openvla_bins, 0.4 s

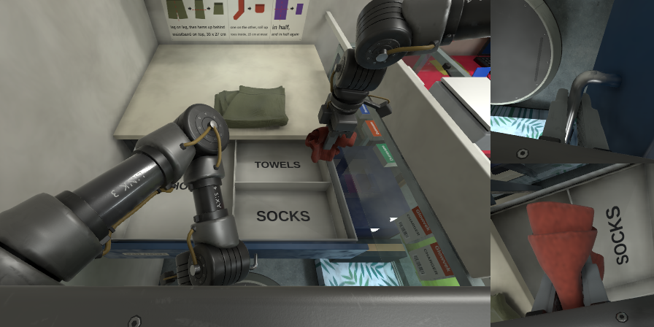R 227 -61 574, 0 59 80, -8 80 -59, 18. L -94 297 588, 1 43 90, 0 -90 43, 12. Base. Head 0 54. Camera 696, 0 -58 -81

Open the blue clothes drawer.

128 128 128 128 128 128 29 128 128 128 128 128 128 60 128 128 128 128 128
